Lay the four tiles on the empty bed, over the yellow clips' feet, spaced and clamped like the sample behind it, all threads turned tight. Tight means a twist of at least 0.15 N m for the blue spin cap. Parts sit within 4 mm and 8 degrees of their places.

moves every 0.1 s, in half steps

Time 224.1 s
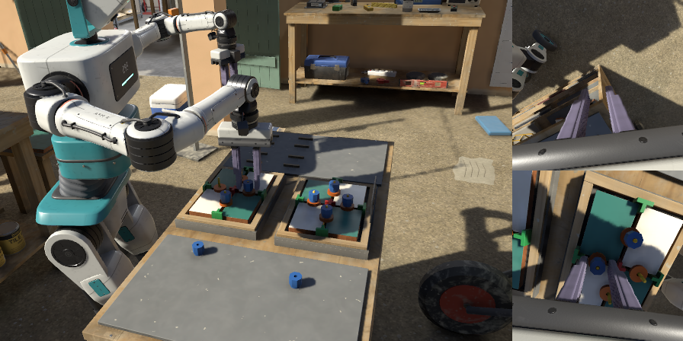C528 R492648505500600500401500517036e450585443 L477633645500600500564500577029e412577682

R500500500500454500500
R500500500501408498500
R500500500501390498500
R500500500500390500500
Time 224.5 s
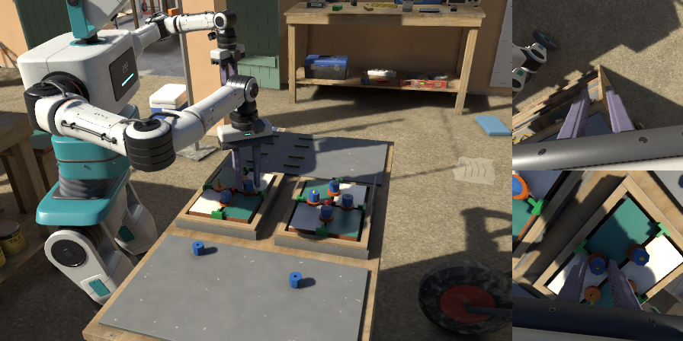C528 R492648505500600500407500463036e450585442 L477633645500600500564500577029e412577682

R500500500500390500500
R500500500500388500500
R500500500500388500500e500494500
R500500500500390500500
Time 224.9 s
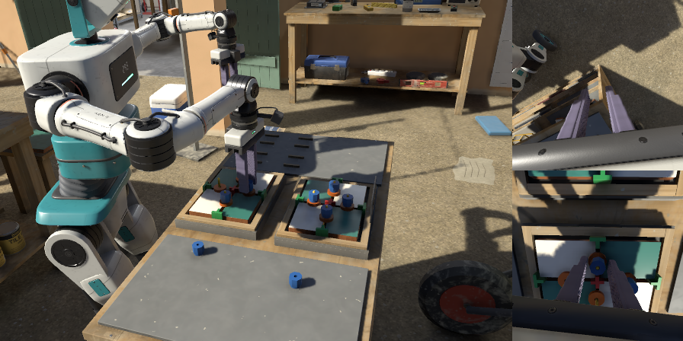C528 R492648505500600500466500406036e450584443 L477633645500600500564500577029e412576682

R500500500501390498500
R500502500501390498500
R500500500500390500500
R500500500500388500500
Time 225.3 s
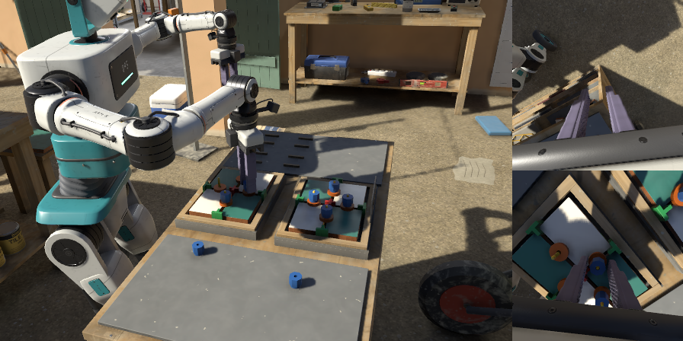C528 R492648505500600500546500411036e450584442 L476633645500600500564500577029e412576682

R500500500500388500500
R500500500501390498500
R500500500501390498500e498494496
R500500500500390500500
